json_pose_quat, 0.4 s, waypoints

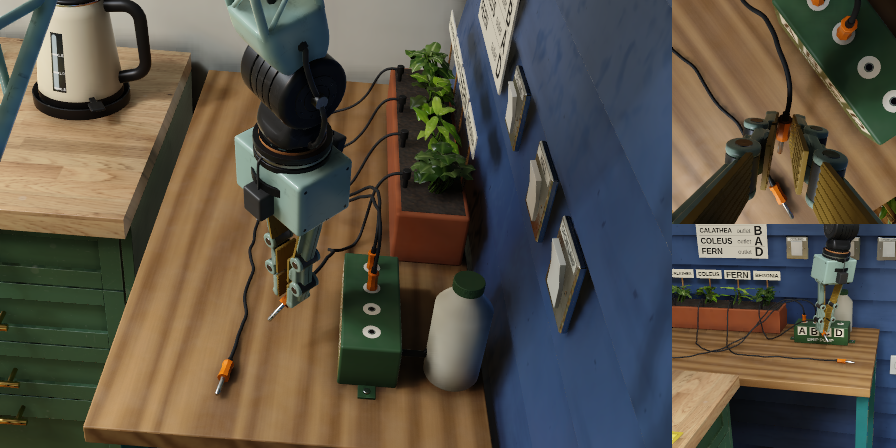R 548 -316 104, 17 -2 -98, -71 -70 -11, 14. Camera -330 -349 843, 81 -2 -59, 3 -100 7
{"arm": {"position": [0.548, -0.316, 0.104], "rotation": [0.023, -0.918, 0.387, -0.085], "gripper": 0.014}}

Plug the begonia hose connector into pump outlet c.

{"arm": {"position": [0.549, -0.352, 0.131], "rotation": [-0.075, -0.812, 0.529, -0.235], "gripper": 0.000}}
